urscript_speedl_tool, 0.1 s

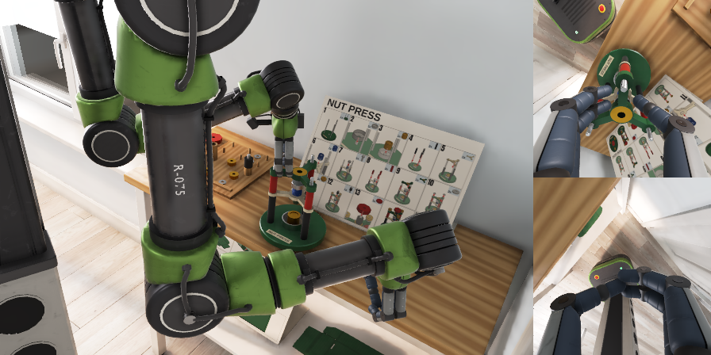R 240 651 585, 0 100 0, 26 0 -97, 0, tips 0 -4 128, 12 4 130, -12 5 130. L 83 582 946, 9 99 -4, 12 3 99, 29, tips 0 24 146, 12 -22 147, -12 -22 146. Base. Camera 770, 4 55 84, 100 -7 0

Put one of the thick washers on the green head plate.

speedl(in_tool([0.000, 0.000, 0.000, 0.00, 0.00, 0.00]), a=5) # right
rq_move(255) # right
set_thumb([0.000, 0.000, 0.000]) # right
set_index([0.000, 0.000, 0.000]) # right
set_middle([0.000, 0.000, 0.000]) # right
speedl(in_tool([-0.005, -0.001, -0.043, 0.00, 0.00, 0.00]), a=5) # left
rq_move(196) # left
set_thumb([0.000, 0.000, 0.000]) # left
set_index([0.000, 0.000, 0.000]) # left
set_middle([0.000, 0.000, 0.000]) # left
set_base([0.000, 0.000, 0.00])
